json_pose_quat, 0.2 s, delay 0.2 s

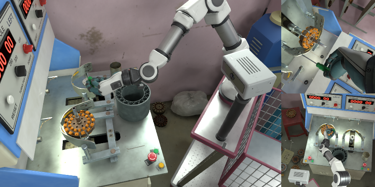R 773 448 313, 99 4 -16, -5 99 -9, 13, tips 15 32 124, 25 60 126, 6 59 126, -10 43 55. Camera 283 829 877, 38 -57 -73, -83 -56 0
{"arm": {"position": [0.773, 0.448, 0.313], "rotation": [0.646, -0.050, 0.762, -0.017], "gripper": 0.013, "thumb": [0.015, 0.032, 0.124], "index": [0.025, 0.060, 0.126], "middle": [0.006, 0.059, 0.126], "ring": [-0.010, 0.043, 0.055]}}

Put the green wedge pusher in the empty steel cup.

{"arm": {"position": [0.820, 0.358, 0.305], "rotation": [0.636, -0.021, 0.770, -0.037], "gripper": 0.000, "thumb": [0.018, 0.047, 0.119], "index": [0.022, 0.051, 0.122], "middle": [0.006, 0.053, 0.124], "ring": [-0.010, 0.042, 0.056]}}
